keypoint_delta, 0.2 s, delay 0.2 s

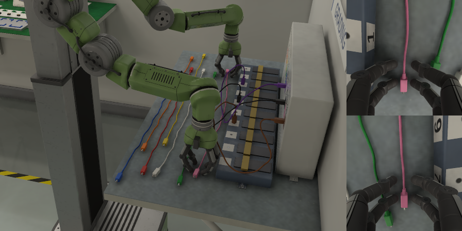R 93 801 939, 0 100 0, 94 0 -35, 22, tips 19 -19 147, 18 19 146, -18 19 147, -18 -19 146. L 247 801 1554, 0 100 1, -99 0 11, 21, tips 18 18 146, 18 -19 146, -18 -19 147, -18 19 147. Base. Camera 816, 1 55 83, 100 -2 0

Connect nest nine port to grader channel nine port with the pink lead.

R500501500509500496489500504t500506500i500495500m500495500r500504500 L500501500509500499490500501t500495500i500504500m500505500r500495500 B500500500
